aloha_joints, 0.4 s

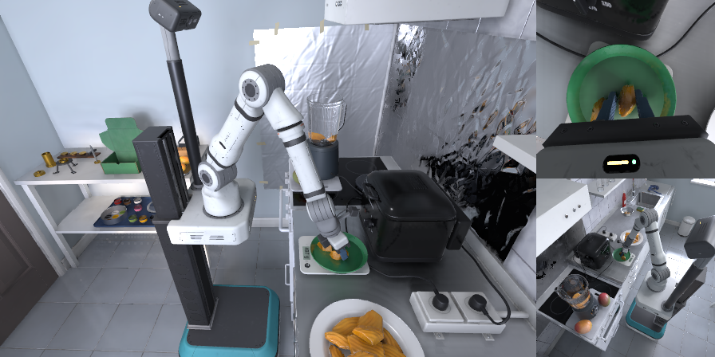R joints 33 30 126 -121 -21 -113, 491 -195 40, 35 14 -93, 42 -91 2, 34. Torso joints 590. Base. Camera 331 -857 736, -9 85 -52, 100 7 -5
[0.571, 0.521, 2.193, -2.114, -0.370, -1.967, 0.30, 0.590, 0.000, 0.000, 0.000]

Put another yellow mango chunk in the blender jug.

[0.551, 0.357, 2.193, -2.369, -0.474, -1.680, 0.30, 0.590, 0.000, 0.000, 0.000]
